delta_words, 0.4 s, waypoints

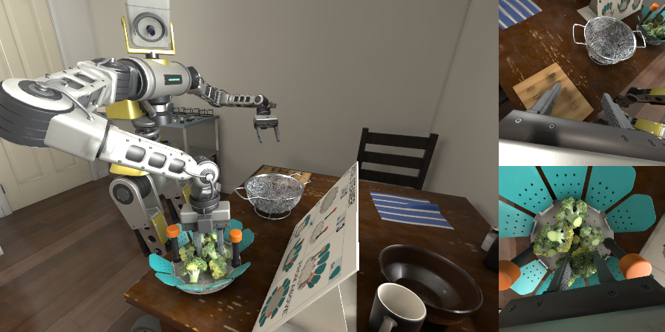R -95 408 463, 4 100 -4, 100 -3 9, 41. L 99 282 1060, 19 76 -62, -96 0 -29, 76. Base. Camera 484, 0 37 93, 100 -1 0

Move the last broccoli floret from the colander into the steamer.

R left 2 down 10 tipleft 1 open 14 L right 1 near 1 tipaway 0 B500500500
